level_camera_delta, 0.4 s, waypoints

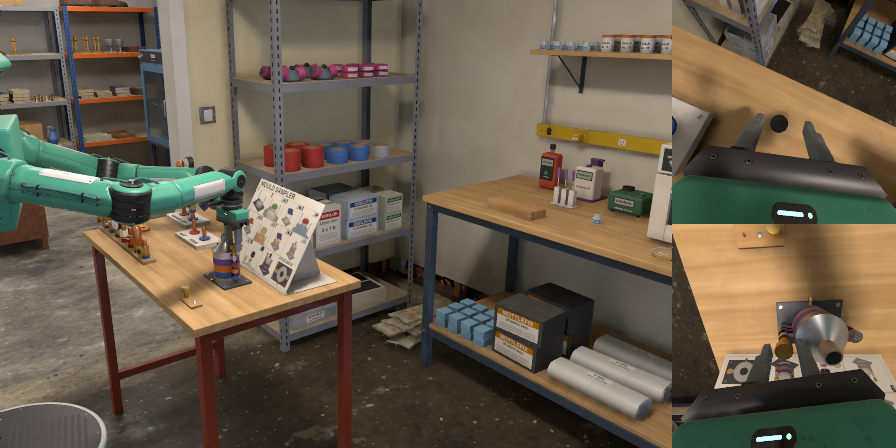R -319 653 1837, 0 100 -1, -70 1 72, 35. L -427 723 2391, 33 84 43, 79 1 -62, 58. Base. Camera 788, 0 30 95, 100 0 0

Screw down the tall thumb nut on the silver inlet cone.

R500500500500500500465 L500500500500500500500 B500500500
